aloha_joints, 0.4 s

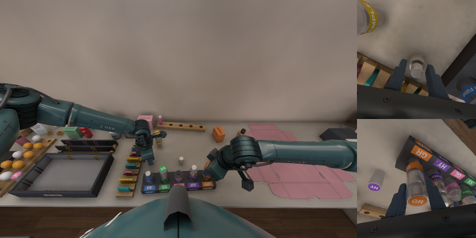R joints 70 53 -93 136 -125 70 -142, 338 -120 948, 23 24 -94, -75 66 -1, 34. L joints 94 30 -126 102 -95 56 1, 420 140 876, 0 1 -100, -95 -32 0, 36. Torso joints 472. Base. Head 0 41. Camera 114 0 1407, 75 0 -66, 0 -100 0
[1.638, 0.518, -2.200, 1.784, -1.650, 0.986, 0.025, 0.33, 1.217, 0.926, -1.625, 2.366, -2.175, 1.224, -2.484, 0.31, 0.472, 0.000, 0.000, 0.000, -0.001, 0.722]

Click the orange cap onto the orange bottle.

[1.599, 0.504, -2.211, 1.756, -1.680, 0.959, 0.033, 0.33, 1.219, 0.924, -1.626, 2.365, -2.167, 1.232, -2.485, 0.22, 0.472, 0.000, 0.000, 0.000, -0.001, 0.722]
